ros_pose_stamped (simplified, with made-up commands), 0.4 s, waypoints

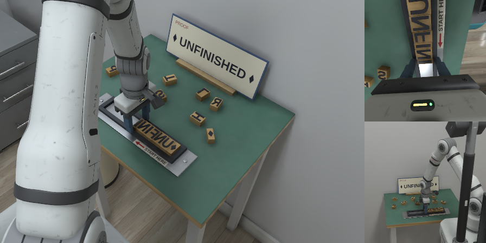R 439 261 28, 0 0 -100, -100 -2 0, 53. Camera 36 -217 745, 52 41 -75, 66 -75 5
pose: {position: {x: 0.4392, y: 0.2609, z: 0.0281}, orientation: {x: -0.716, y: 0.698, z: 0.000, w: 0.001}}
gripper: {position: 0.0535}

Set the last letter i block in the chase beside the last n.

pose: {position: {x: 0.4394, y: 0.2615, z: 0.0383}, orientation: {x: -0.716, y: 0.698, z: -0.001, w: 0.001}}
gripper: {position: 0.0538}
